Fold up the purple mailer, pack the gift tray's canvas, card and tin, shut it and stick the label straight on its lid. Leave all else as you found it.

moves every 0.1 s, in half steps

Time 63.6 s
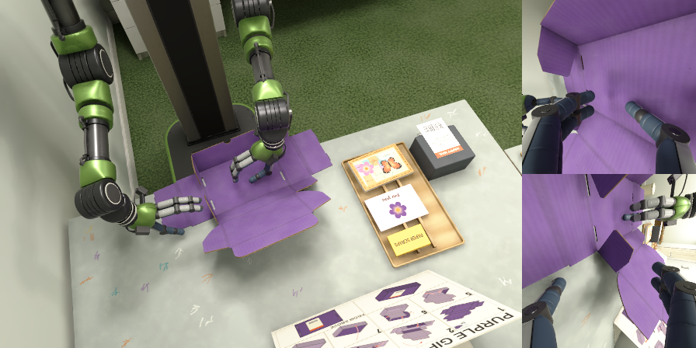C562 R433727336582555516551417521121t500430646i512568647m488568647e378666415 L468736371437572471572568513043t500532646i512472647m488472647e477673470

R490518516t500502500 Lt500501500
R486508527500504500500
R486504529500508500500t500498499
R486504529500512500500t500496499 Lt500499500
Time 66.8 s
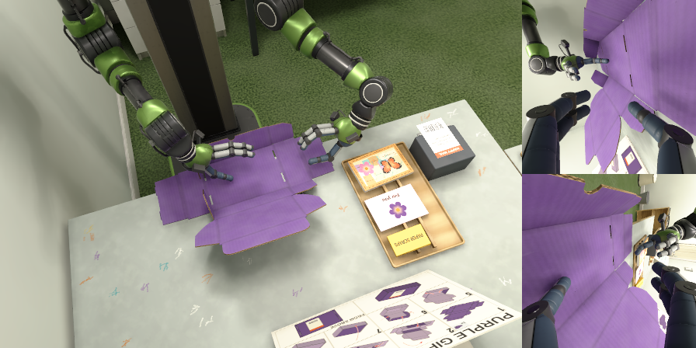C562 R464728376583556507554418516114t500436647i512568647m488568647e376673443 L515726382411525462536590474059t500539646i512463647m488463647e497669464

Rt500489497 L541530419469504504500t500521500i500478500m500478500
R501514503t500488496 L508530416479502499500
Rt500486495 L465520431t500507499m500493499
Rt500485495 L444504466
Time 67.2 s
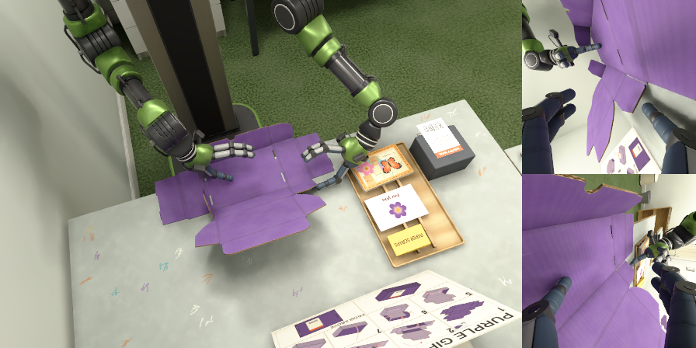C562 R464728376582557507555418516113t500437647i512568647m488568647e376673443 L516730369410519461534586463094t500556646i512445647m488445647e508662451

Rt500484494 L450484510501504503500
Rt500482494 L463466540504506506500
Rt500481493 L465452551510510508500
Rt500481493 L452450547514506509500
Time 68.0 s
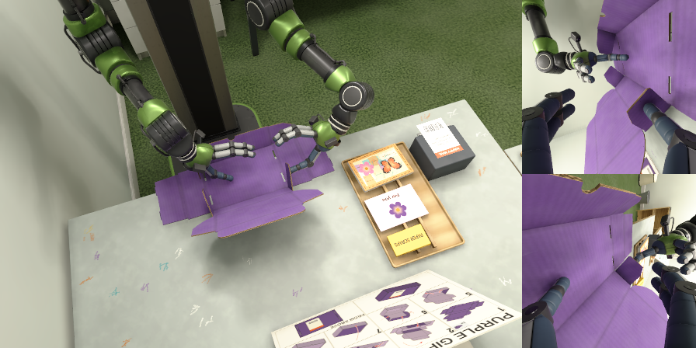C562 R465728376582556507555418516116t500434646i512568647m488568647e376673443 L497719377409517461528592474097t500558645i512445647m488444646e490671467

Rt500478491 L415508464507478509500
Rt500478491 L428522456504476508500t500498501
Rt500478491 L447530452500478506500
Rt500477491 L464530458498482506500
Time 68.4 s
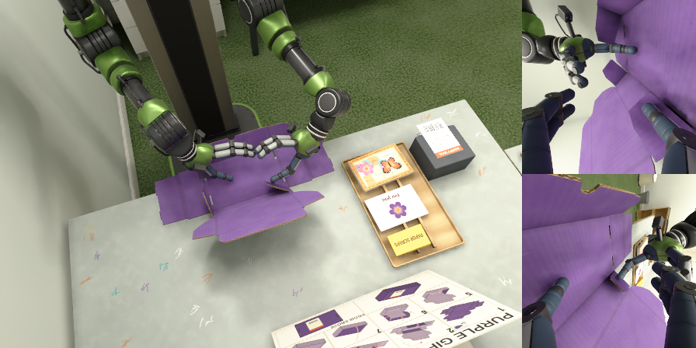C562 R465727376583556507554418516117t500434646i512568647m488568647e376673443 L486722370414514450527594480095t500556646i512445647m488444646e484672471

Rt500477490 L481522470499488504500
Rt500476490 L491514482
hold
L504494508501502498500
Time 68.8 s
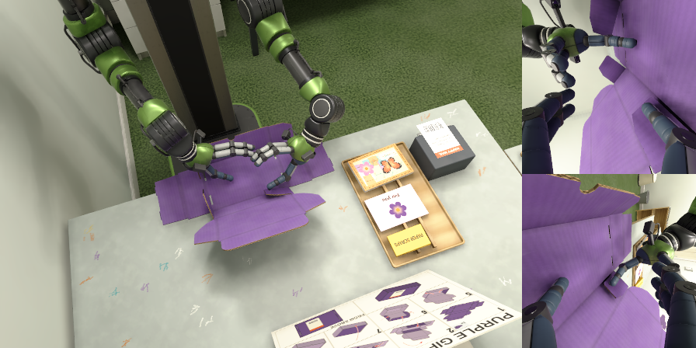C562 R465727376583556507554418516117t500433646i512568647m488568647e376673443 L484724367416513447527594480094t500556646i512445647m488444646e483672470

Rt500476489 L516478527501510498500t500501499
Rt500476489 L537468545499518496500
Rt500475489 L559466555500524494500t500502499
L578476548496528492500
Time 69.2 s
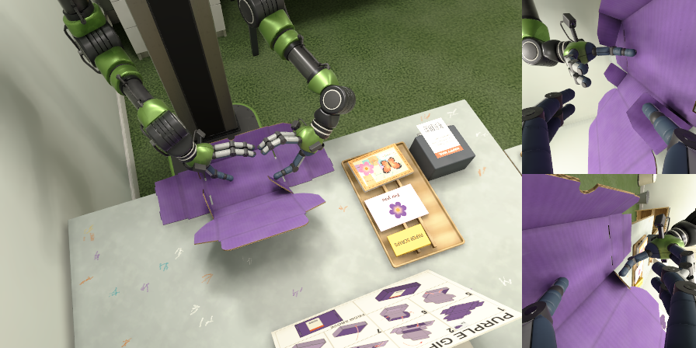C562 R465727376583556507554417516118t500433646i512568647m488568647e376673443 L490719375412515455527594478095t500557645i512445647m488444646e484672470

Rt500475488 L591490536491526490500t500501500
Rt500475488 L590506544501522496500
Rt500475488 L576516573528516504500
Rt500474488 L560522608551510511500
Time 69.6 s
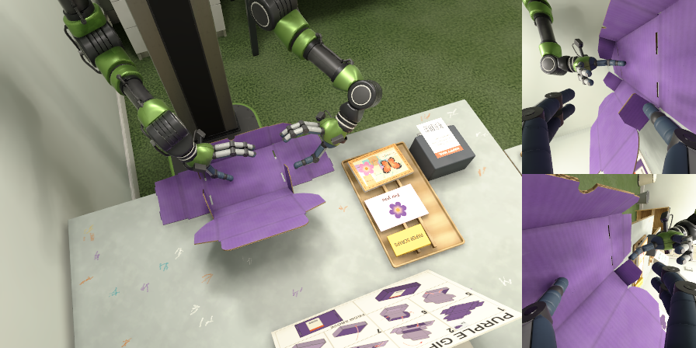C562 R465727376583556507554418516118t500432646i512568647m488568647e376673443 L504720384408518466526594480096t500558645i512445647m488444646e492670465

L546526628565506514500
L528528639559506514500
Rt500474487 L500530640543508511500
L466528617525508507500
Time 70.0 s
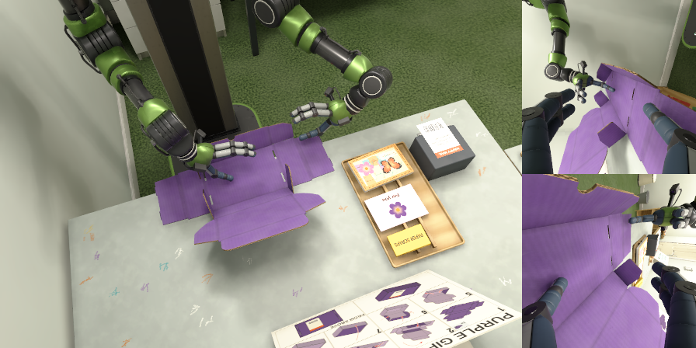C562 R465727376583556507554418516119t500432646i512568647m488568647e376673442 L509725407405520475518598508096t500558645i512445647m488444646e494671468

L430520573
Rt500474487 L430506520
L455488476
L486476444
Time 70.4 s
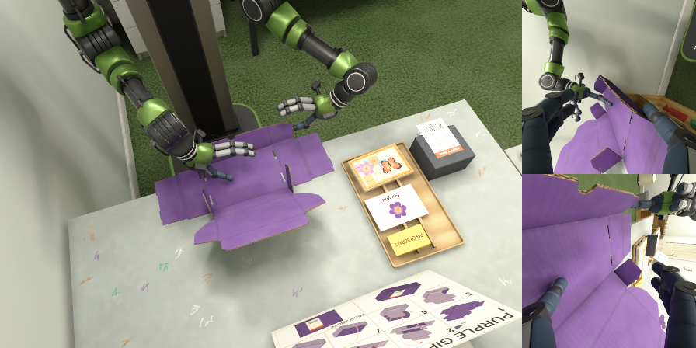C562 R465727376583555507554417516119t500431646i512568647m488568647e376673442 L499726411405520477518598511096t500558645i512445647m488444646e486673474

L501470424500502500500
L491472416498504499500
L472474416494506498500
Rt500474487 L447482427492508497500t500499500
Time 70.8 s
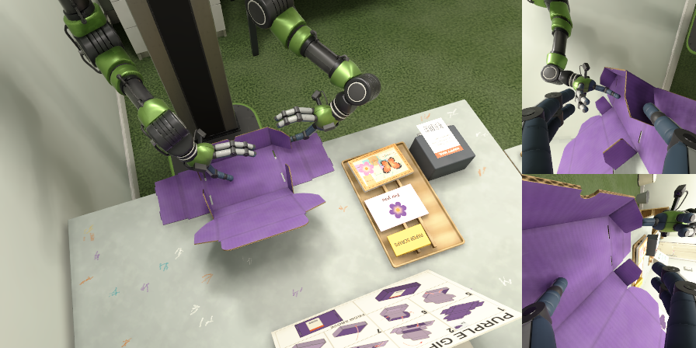C562 R465727376583556507554417516119t500431645i512568647m488568647e376673442 L497721398404520480519598509096t500558645i512445647m488444646e490671468

Rt500473487 L427492441491510497500
L415502464487514495500
L409510487481518493500t500499501
L412516510479522493500
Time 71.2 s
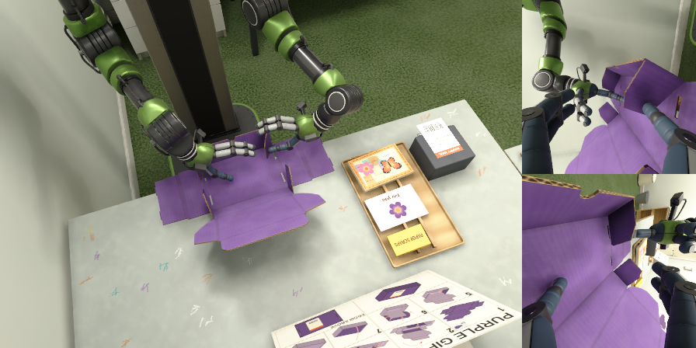C562 R465727376583556507554417516119t500431646i512568647m488568647e376673442 L484721392403522486522598499095t500557645i512445647m488444646e487672468

L423518526479522493500
L441518530483518494500
L462514525489510496500
L480508514494506498500
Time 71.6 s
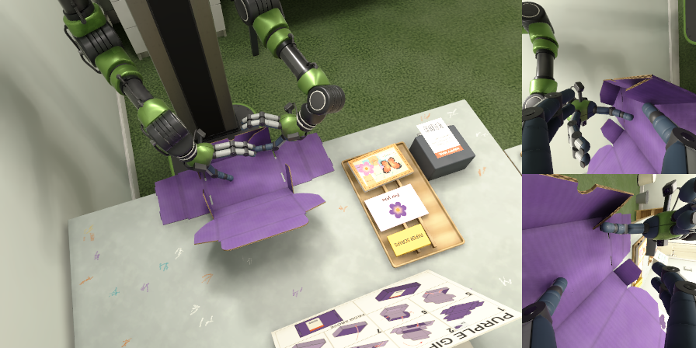C562 R465727376583555507554417516119t500431646i512568647m488568647e376673442 L475724397403524494525596488095t500557646i512445647m488444646e481673473

hold
L510496491504496501500t500500499
L533486473511488506500
L561480464516480508500t500501499
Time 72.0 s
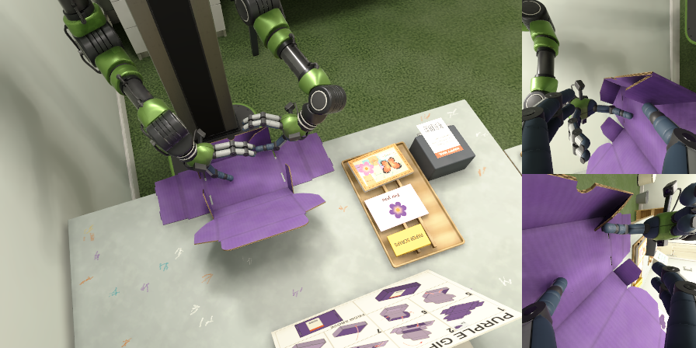C562 R465727376583555507554417516119t500431646i512568647m488568647e376673442 L477723395403523491524597491095t500556645i512445647m488444646e481673473

L585478468522476510500
L598484487523476508500t500501500
Rt500473486 L597490515521480507500
L576498526513486505500
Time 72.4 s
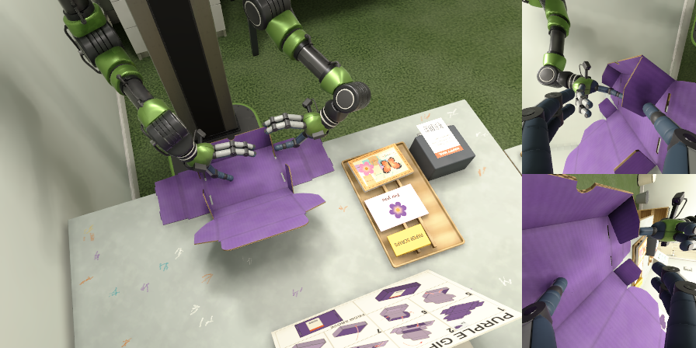C562 R465727376583556507554417516119t500431646i512568647m488568647e376673442 L493720394404520481519598506096t500557645i512445647m488444646e488671467

L545500522
hold
hold
hold
